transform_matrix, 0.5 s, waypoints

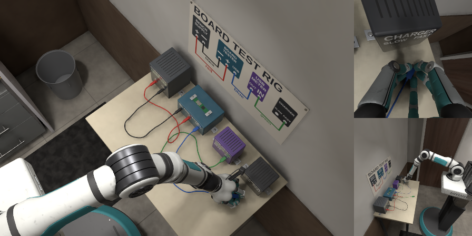R 696 -167 24, 44 -39 -81, -82 -54 -18, 21, tips 0 -17 147, 16 -5 147, 10 13 147, -12 20 147, -22 -9 146. Base. Camera 385 -274 1369, 20 33 -92, 85 -53 -1
matrix: 0.364 -0.822 0.438 0.696 -0.744 -0.540 -0.395 -0.167 0.561 -0.182 -0.808 0.024; gripper: 0.021; thumb: 0.000 -0.017 0.147; index: 0.016 -0.005 0.147; middle: 0.010 0.013 0.147; ring: -0.012 0.020 0.147; little: -0.022 -0.009 0.146
base: 0.000 0.000 0.000

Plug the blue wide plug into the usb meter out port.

matrix: 0.365 -0.822 0.438 0.695 -0.743 -0.540 -0.395 -0.166 0.561 -0.181 -0.808 0.022; gripper: 0.000; thumb: 0.000 -0.011 0.144; index: 0.008 -0.003 0.142; middle: 0.004 0.005 0.142; ring: -0.006 0.009 0.142; little: -0.012 -0.005 0.143
